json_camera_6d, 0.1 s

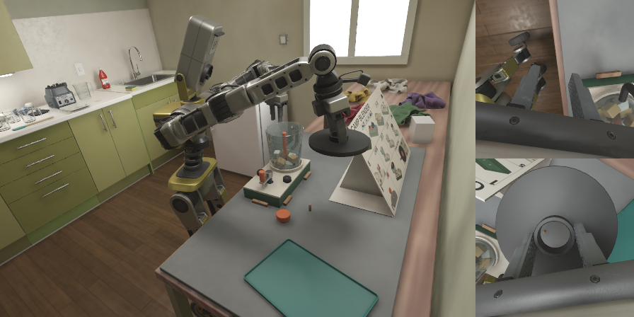R 274 -65 743, 35 81 46, 8 47 -88, 49. L 184 -188 1286, 11 87 47, 56 34 -75, 39. Base. Camera 1589, -12 -88 -47
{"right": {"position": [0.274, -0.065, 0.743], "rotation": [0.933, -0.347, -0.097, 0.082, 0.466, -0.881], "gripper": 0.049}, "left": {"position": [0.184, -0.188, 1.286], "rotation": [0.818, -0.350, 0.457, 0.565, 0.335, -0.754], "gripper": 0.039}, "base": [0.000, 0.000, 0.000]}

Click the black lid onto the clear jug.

{"right": {"position": [0.253, -0.096, 0.747], "rotation": [0.932, -0.348, -0.095, 0.083, 0.464, -0.882], "gripper": 0.039}, "left": {"position": [0.183, -0.189, 1.286], "rotation": [0.818, -0.350, 0.457, 0.565, 0.334, -0.755], "gripper": 0.039}, "base": [0.000, 0.000, 0.000]}
